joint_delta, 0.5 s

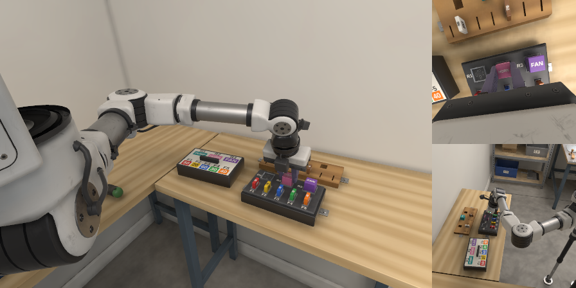R joints -40 89 95 111 112 80 -73, 762 -122 66, 34 0 -94, -1 -100 -1, 27. Torso joints 634. Camera 185 -286 496, 72 51 -47, 54 -84 -8

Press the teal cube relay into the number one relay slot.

R501501499501499503494517
